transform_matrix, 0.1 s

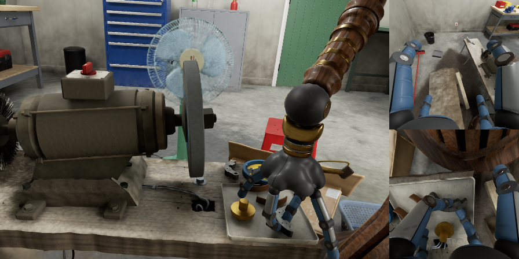R 260 -258 21, 0 0 -100, 98 22 -1, 15, tips 0 -17 178, 123 0 174, 0 18 178, -123 0 173. L 641 195 726, 66 -56 -50, -13 -74 66, 195, tips 0 110 179, 110 0 179, 0 -110 179, -110 0 179. Base. Camera 697 120 460, -43 -82 -38, -90 44 6
right matrix: -0.222 0.975 -0.004 0.260 0.975 0.222 -0.005 -0.258 -0.004 -0.005 -1.000 0.021; gripper: 0.015; thumb: 0.000 -0.017 0.178; index: 0.123 0.000 0.174; middle: 0.000 0.018 0.178; ring: -0.123 0.000 0.173
left matrix: 0.737 -0.130 0.663 0.641 0.373 -0.739 -0.560 0.195 0.563 0.660 -0.497 0.726; gripper: 0.195; thumb: 0.000 0.110 0.179; index: 0.110 0.000 0.179; middle: 0.000 -0.110 0.179; ring: -0.110 0.000 0.179
base: 0.000 0.000 0.000

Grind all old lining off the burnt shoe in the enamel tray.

right matrix: -0.222 0.975 -0.004 0.260 0.975 0.222 -0.004 -0.259 -0.003 -0.005 -1.000 0.023; gripper: 0.000; thumb: 0.000 -0.011 0.175; index: 0.119 0.000 0.176; middle: 0.000 0.010 0.174; ring: -0.118 0.000 0.176
left matrix: 0.737 -0.130 0.663 0.641 0.373 -0.739 -0.560 0.195 0.563 0.661 -0.497 0.726
